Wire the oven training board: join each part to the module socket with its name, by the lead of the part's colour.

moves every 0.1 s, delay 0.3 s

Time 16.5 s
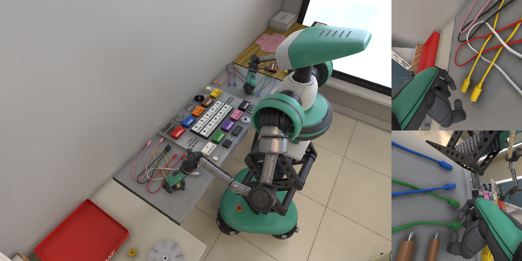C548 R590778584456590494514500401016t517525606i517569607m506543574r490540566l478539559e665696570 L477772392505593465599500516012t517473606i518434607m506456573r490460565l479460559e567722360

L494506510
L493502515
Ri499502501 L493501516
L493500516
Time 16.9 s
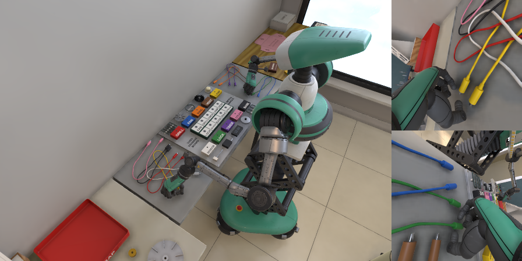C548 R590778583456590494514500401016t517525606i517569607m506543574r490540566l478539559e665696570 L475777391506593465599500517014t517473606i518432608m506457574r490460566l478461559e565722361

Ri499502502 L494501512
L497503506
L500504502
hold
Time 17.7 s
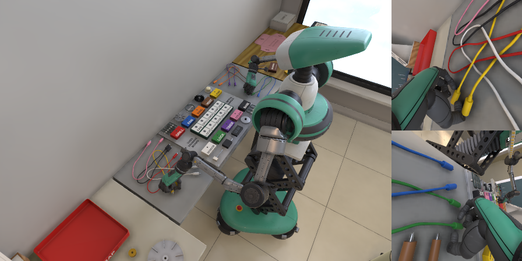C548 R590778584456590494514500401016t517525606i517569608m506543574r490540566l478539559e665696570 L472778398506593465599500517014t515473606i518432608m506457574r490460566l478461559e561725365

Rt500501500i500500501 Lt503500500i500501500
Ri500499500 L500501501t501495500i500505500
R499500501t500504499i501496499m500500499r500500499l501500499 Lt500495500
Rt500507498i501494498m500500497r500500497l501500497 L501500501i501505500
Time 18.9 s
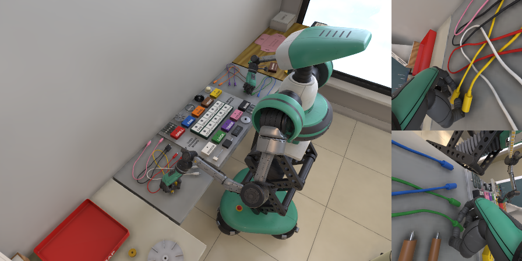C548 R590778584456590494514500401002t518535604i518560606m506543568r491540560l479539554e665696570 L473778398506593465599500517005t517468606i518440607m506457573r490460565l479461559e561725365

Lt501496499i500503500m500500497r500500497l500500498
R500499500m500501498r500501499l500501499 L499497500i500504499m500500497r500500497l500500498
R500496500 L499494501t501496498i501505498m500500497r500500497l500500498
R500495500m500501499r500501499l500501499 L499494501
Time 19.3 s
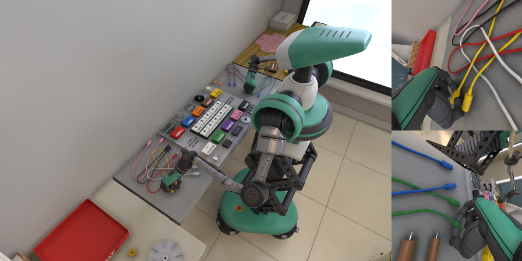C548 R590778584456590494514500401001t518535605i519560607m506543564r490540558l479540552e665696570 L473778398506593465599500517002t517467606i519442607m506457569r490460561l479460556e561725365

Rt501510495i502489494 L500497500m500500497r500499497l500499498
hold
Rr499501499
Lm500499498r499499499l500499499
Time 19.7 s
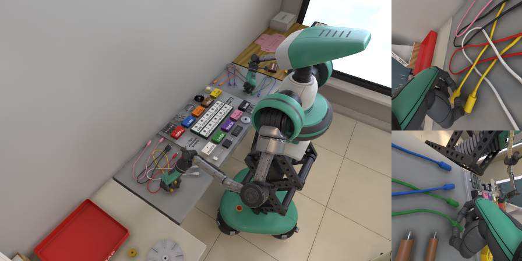C548 R590777584456590494514500401002t518535606i519559608m506545563r490541557l478541551e666695570 L472776398506593465599500517002t518466606i519442607m506456566r490460558l479460553e561725365

hold
hold
R500503500 L500502500m500499500r500498499l500500499
R500505500t501508496i500492495r500501500 L500505500t500497499i500504499r500499499
Rt500503499i499497499 Lt500499500i500501500r500501500l501500500
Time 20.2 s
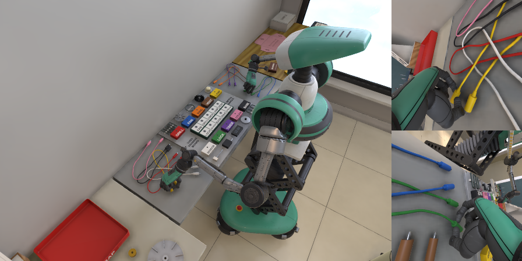C548 R590777584456590494514500401002t518535606i521559608m506545563r490542556l478542551e666695570 L472776398506593465599500517003t518466606i519442607m506456563r490458556l478458552e561725365

Rt500499500i500501500r500499500 Lt500501500i500499500m500501500l500500501
Rt500498500r500499500 Lt500501500
Rt500497501i500502500 Lt500502500i500498499
Rt500497501i500503500 Lt500503501
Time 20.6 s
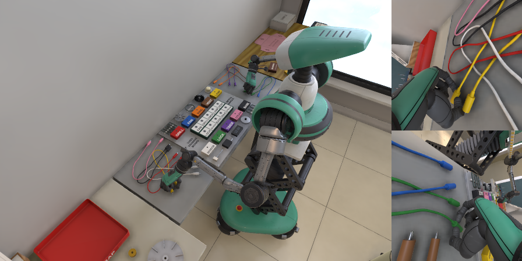C548 R590778584456590494514500401002t518535606i520559608m506545563r490543556l478542551e665696570 L472777398506593465599500517003t517466606i518441608m506455563r490458556l478458551e561725365

Rt500496500i500504500 Lt500505500i500496500
Ri500504500m500500502r500500501l500499501 Li500497500
Lt500502499
Rm500499503r500499502l500500501
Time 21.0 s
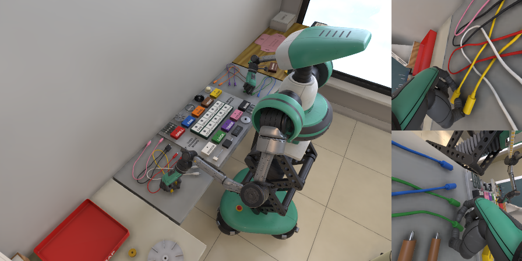C548 R590778584456590494514500401007t518531606i520562607m506545563r490542556l478542551e665696570 L472777398506593465599500517007t517470607i519439607m506456563r490459556l478458552e561725365

Ri499500500m500499505r500498503l501498503 Lt500499500
Ri498500500m500499507r500499506l501499505
R500500500500500499500m500500506l501499503
R501502501501500494500m500500504r500500503l500500502 L499499502
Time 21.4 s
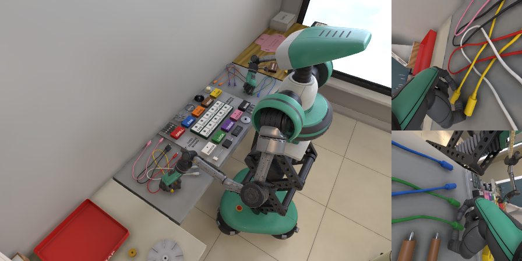C548 R590778584456590494514500401011t518529606i520565608m506544565r490541557l478541552e665696570 L472777398506593465599500517011t517472606i519436607m506456563r490459556l478458552e561725365

R502503502501500490500i499500500r500500502l500500502 L498499504
R501503501501500491500m500500502r500500502 L498499504
Rm500500501r500500502l500500502
Ri500500501
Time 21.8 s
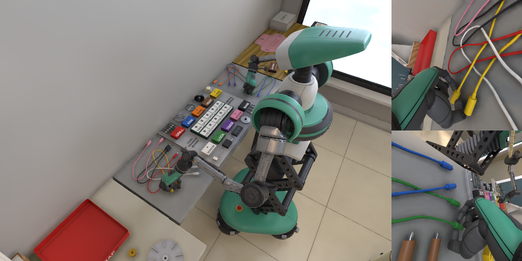C548 R590778584461592495514500401010t518529606i518565607m506543573r490540563l478539556e663697571 L472777398506593465599500517011t517472606i519436607m506456563r490459556l478458552e560725366

R501502501t500502500i500498501r500500501l501500502 Lt500497500i499502500m500501511r500501510l501503508
Ri500499500l501500501 Lt500499500i499501500
Rt500506498i501495498m500500498r500501498l501500499 Lt500495498i500504498m500500507r500500505l501501504
Rt501509497i502492497m500500497r500500497l500500497 Lt501491497i501508497m500499498r500499498l501499498
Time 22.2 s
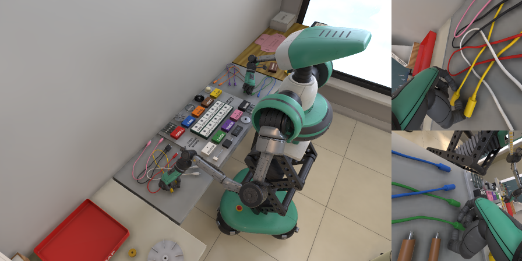C548 R591779584466594495514500401010t518529606i518565607m506543574r490540566l478539559e662697571 L472777399506593465599500517010t517471606i519436607m506456563r490459557l478459552e560725366

Rt501509496i501491497m500500497r500500497l501500497 Lt500498501i500499501m500499501r500500501l501500501
Rt501507497i501493498m500500497r500500497l501500497 Lt500499500i500501500m500500501r500500501l500500501
Rt500506498i501493498m500500497r500500497 Lt501496497i501504498m500500499r500499498l500500499
Rt500506498i501492497m500500497r500500497l500500498 Lt501498498i501504498m500500497r500500497
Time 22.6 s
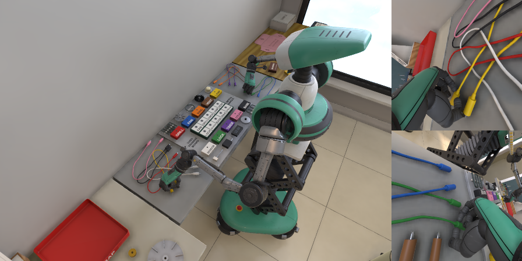C548 R591779584466594495514500401002t518535604i519561605m506543571r490540564l479539557e662697571 L472777399506593465599500517003t517466605i518441606m506457571r490459563l479460557e560725366

Rt500507498m500500497r500500497l500500498 Lt500499500i500501500m500500497r500500497l501499497
Ri502491496m500500497l500500498 Lt500499500i500501500m500500497r500500497
Rt500507497m500500497r500501498l500501498 Lt500496499i500503500m500500497l501499498
Li500504499m500500497r500499497l500500498
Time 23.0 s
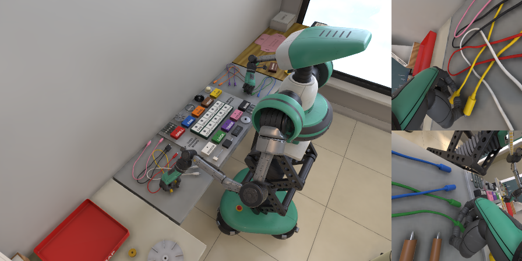C548 R591779584466594495514500401000t518536604i518560606m506543568r490540560l479539554e662697571 L472777399506593465599500517002t518466605i519441606m506456570r490459562l479461557e560725366

R500501500i501490496m500501498r500501498l500501499 Lm500500497l500500498
R500498500 L500496500m500500497r500499497l500500498
R500496500 L500494500t501495498i501504499l500499498
R500496500t500506498i502492496m500501499r499501499l500501499 L500495500m500499498
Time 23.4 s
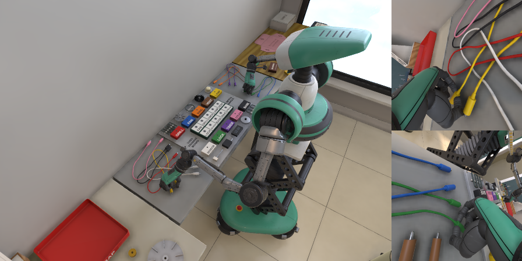C548 R591779584466594495514500401000t518537604i519560606m506543564r490541558l479540552e662697571 L472777399506593465599500517002t517466606i518441607m507456566r490459559l479460554e560725366

R500497500t500503499i501495497 Li501505499r500499499l500499499
Rt500502500i501496498r500502499 L500499500t500494498i500505498m500499499
Lt500494497
Lt501493497i501506497
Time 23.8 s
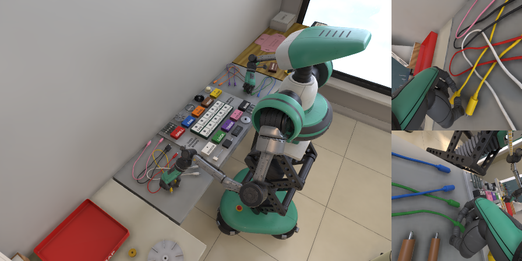C548 R591778584466594495514500401001t518536605i518559607m506545563r490541556l478541551e663697571 L472776399506593465599500517002t518466606i519441607m507456564r490458557l478459552e560725366

hold
L500498500
L500490500t501492496
L500481501499500500500i501507497
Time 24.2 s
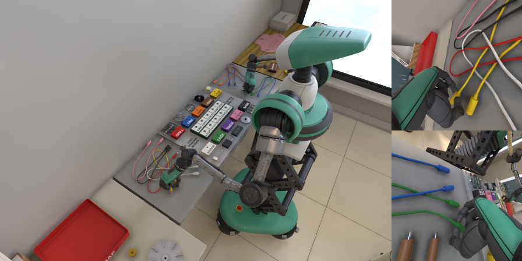C548 R591777584466594495514500401002t518535606i519559607m506545562r490543556l478542551e663697571 L472775399506593465599500517003t517466606i518442607m507455563r490457556l478458551e560725366

L499474502496503500500e492491494
L499471503493506499500e488487493
L499470504490510498500t501491496
L498470506487513498500i502507496
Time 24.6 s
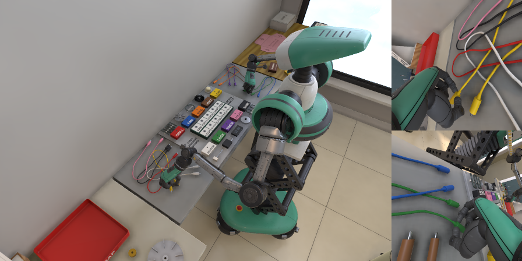C548 R591777584466594495514500401002t518535606i519559607m506545562r490543556l478542551e663697571 L472772399506593464599500517002t518466606i518442608m507455563r490457556l478458551e559724365

L497467507486514498500
L496461507486515498500t501491495
L496454508487515498500i501508495
L495448509488515499500
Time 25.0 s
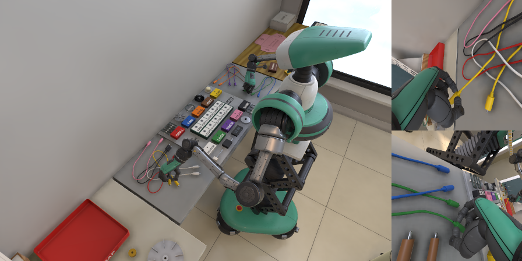C548 R591777584466594495514500401002t518535606i519559607m506545562r490543556l478542551e663696571 L471760400502588452600500504002t518465607i518442608m507455563r490457556l478458551e554719362

L495445509489513500500t501491495e480474493
L495445509490512500500i501509495
L495444509491512500500t501490495
L496444509492512500500
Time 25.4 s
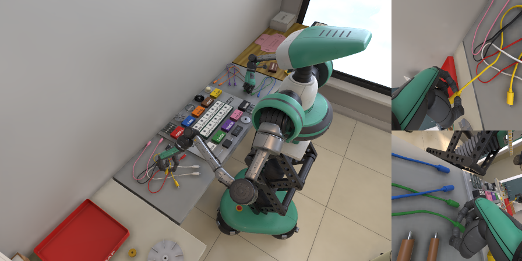C548 R591777584466594495514500401002t518535606i519559607m506545562r490543556l478542551e663697571 L469741403491577437599498484002t518465606i519442608m507455563r490457556l478458551e547711360

L496444508492512501500
L496445509492512502500e485472499
L496445509493512502500t501489494e486468499
L497445509493511502500i502510494
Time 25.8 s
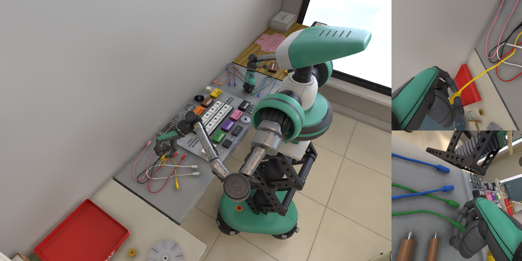C548 R591777584466594495514500401002t518535606i519559607m506545562r490543556l478542551e663697571 L467719406479568430594495467002t518465606i519442608m507455563r490457556l478458551e539701359

L497444509493511503500
L497445509493511504500
L497445509494511504500
L497445509494510504500
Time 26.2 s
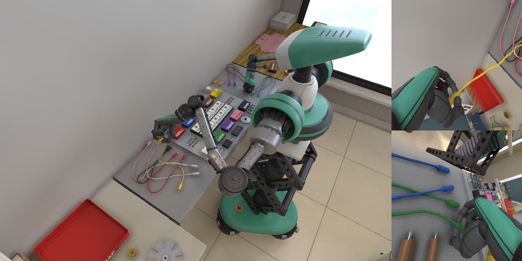C548 R591777584466594495514500401002t518535606i519559607m506545562r490543556l478542551e663697571 L465696410465560428588494453002t518465606i519442608m507455563r490457556l478458551e533688358

L498444510495510505500
L498444510495510506500
L498445510495510506500
L498445510495510507500
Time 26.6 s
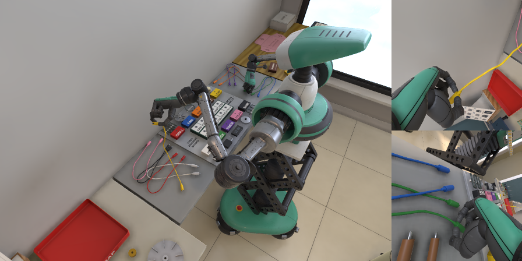C548 R591777584466594495514500401002t518535606i519559607m506545562r490543556l478542551e663697571 L464673413452551429580493441002t518465606i519442608m507455563r490457556l478458551e532670358

L499445511495510507500
L499445511495509508500e508473506
L499445511494509508500e507476506
L499446511494509509500
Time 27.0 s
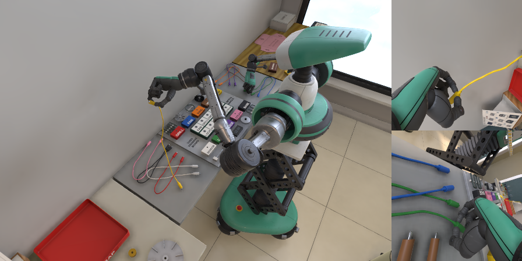C548 R591777584466594495514500401002t518535606i519559607m506545562r490543556l478542551e663697571 L463648418436539434571496430002t518465606i519442608m507455563r490457556l478458551e537650358

L499446511494510511500
L500448510493510513500
L500454509492511515500
L500461508492510516500
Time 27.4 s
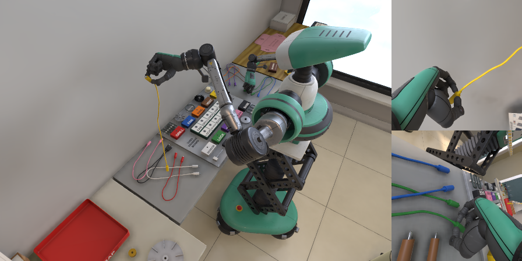C548 R591777584466594495514500401002t518535606i519559607m506545562r490543556l478542551e663697571 L462625423425526440562497422002t518465606i519442608m507455563r490457556l478458551e540640361

L500472506492510516500
L501480504491509515500
L501490502492507513500
L501498501495505510500
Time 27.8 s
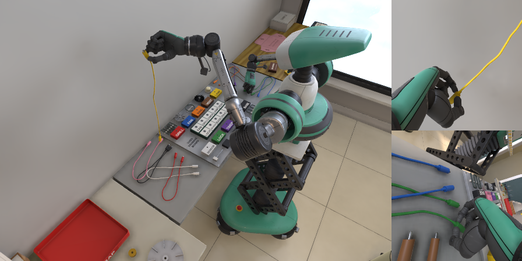C548 R591777584466594495514500401002t518535606i519559607m506545562r490543556l478542551e663697571 L462606427414503449551501414002t518465606i519442608m507455563r490457556l478458551e541640360

L500510500500503503500
L500518500504502497500
L501515500
hold
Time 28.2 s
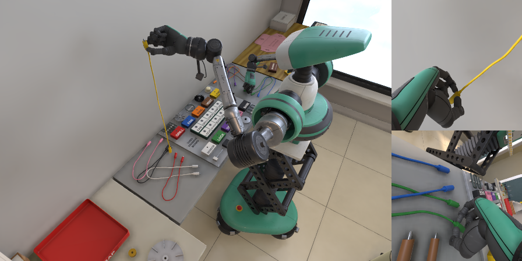C548 R591777584466594495514500401002t518535606i519559607m506545562r490543556l478542551e663697571 L462602428411486457543500410002t518465606i519442608m507455563r490457556l478458551e540646358

hold
L500500500
hold
hold
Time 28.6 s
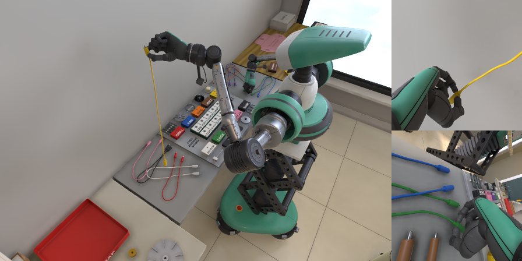C548 R591777584466594495514500401002t518535606i519559607m506545562r490543556l478542551e663697571 L462608428410490459541502409002t518465606i519442608m507455563r490457556l478458551e538651357

Le503497499
Le507493498
L501502499501500499500e508493498
L502518499506502494500
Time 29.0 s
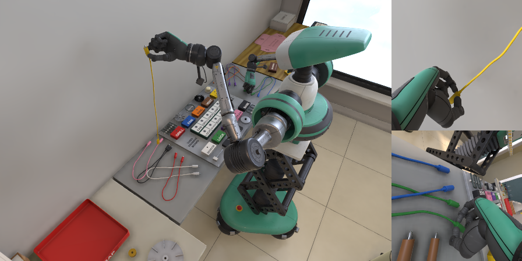C548 R591777584466594495514500401002t518535606i519559607m506545562r490543556l478542551e663697571 L462608428410490458542502409002t518465606i519442608m507455563r490457556l478458551e539650357

L502535499511503489500
L502548500513503486500
L503553502513503485500
L506554505512504485500
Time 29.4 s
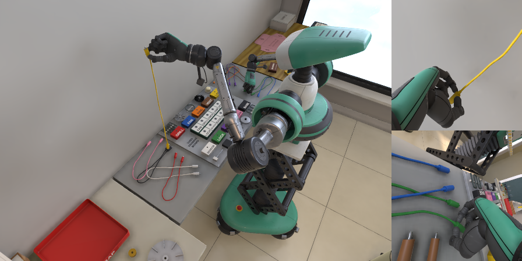C548 R591778584466594495514500401002t518535606i519559607m506545562r490543556l478542551e663697571 L463612428409496460540505408002t518465606i519442608m507455563r490457556l478458551e538654356

L508553508512504486500
L510552511512503485500
L512550513512502484500
L514541516511503484500
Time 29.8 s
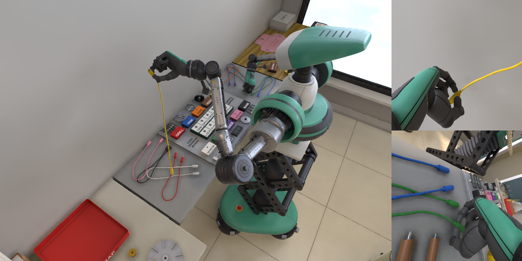C548 R591777584466594495514500401002t518535606i519559607m506545562r490543556l478542551e663697571 L464632429408519465537512408002t518465606i519442608m507455563r490457556l478458551e532672358

L516532519512503484500e496515510
L518525523512503483500
L520522527512503483500
L522522531511502483500
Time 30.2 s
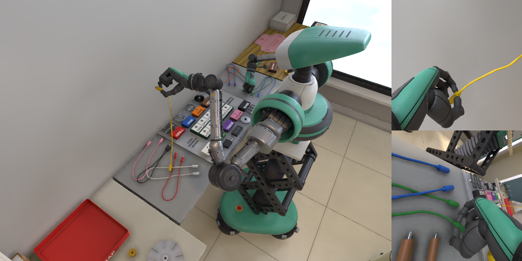C548 R591777584466594495514500401002t518535606i519559607m506545562r490543556l478542551e663697571 L468652435413542475536519409002t518465606i519442608m507455563r490457556l478458551e528691364

L523524534511502483500
L525526536511502483500
L525528538511502483500
L525529539511502483500
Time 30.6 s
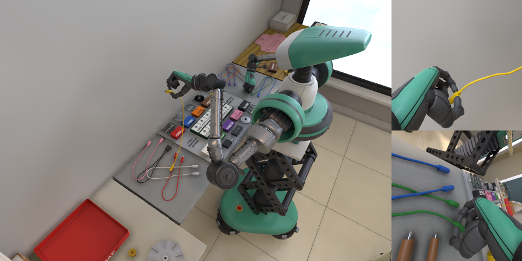C548 R591777584466594495514500401002t518535606i519559607m506545562r490543556l478542551e663697571 L478664448427567488538525411002t518465606i519442608m507455563r490457556l478458551e525689367

L525529539510502484500
L525530539510501484500
L525530539509500484500
L524530540509500483500
